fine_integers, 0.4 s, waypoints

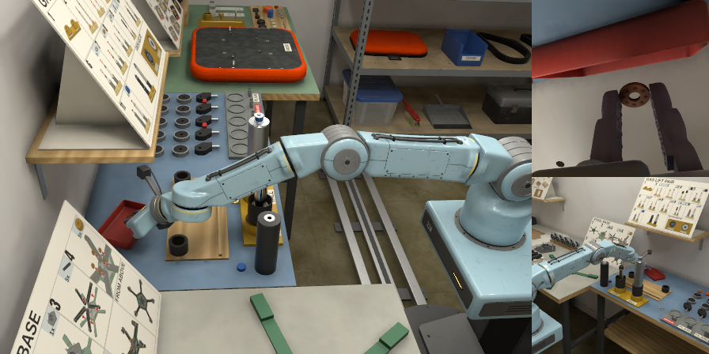R 906 -57 58, 68 -45 -58, 54 84 -2, 22. Camera 740 858 848, -11 -80 -59, -99 10 6
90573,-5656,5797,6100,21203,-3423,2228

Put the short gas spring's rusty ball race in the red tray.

90788,-5866,5182,6094,21191,-3400,1662
